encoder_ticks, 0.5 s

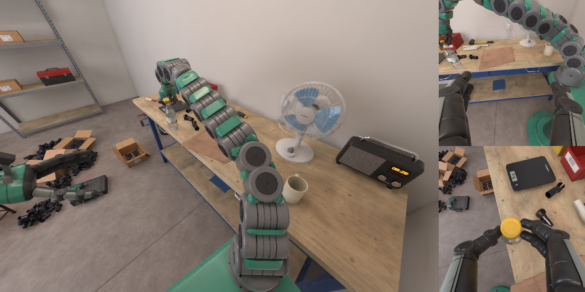R joints 35 19 -19 2 16 25 98, 907 -265 199, 57 -3 -82, -6 -100 0, 26, tips 0 -22 146, 12 22 147, -12 22 147. L joints 13 0 27 28 13 25 -12, 426 111 284, 8 -92 -39, -100 -5 -8, 126, tips 0 75 145, 12 -74 147, -12 -74 147. Camera 20 -47 599, 62 -42 -66, -56 -83 0
2448,2261,1835,2066,2234,2334,3162,26,0,-22,146,12,22,147,-12,22,147,2198,2044,2357,2368,2193,2336,1911,126,0,75,145,12,-74,147,-12,-74,147

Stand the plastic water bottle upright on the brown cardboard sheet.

2448,2261,1835,2066,2234,2334,3162,20,0,-21,146,12,20,146,-12,13,147,2198,2044,2357,2368,2193,2336,1911,126,0,75,145,12,-74,147,-12,-74,147
